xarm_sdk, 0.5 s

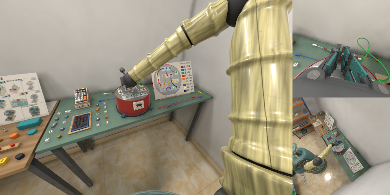R 849 -83 181, 91 7 -41, 8 -100 0, 10. Base. Head -18 34. Camera 134 -28 495, 79 -26 -56, -31 -95 0
arm.set_servo_cartesian([848.9, -83.3, 181.1, -179.7, -66.1, 4.3])
arm.set_gripper_position(75)
base.move(0.0, 0.0, 0.0)
head.move(-18.0, 34.0)

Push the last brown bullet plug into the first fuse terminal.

arm.set_servo_cartesian([848.3, -83.4, 181.3, -179.7, -66.0, 4.4])
arm.set_gripper_position(188)
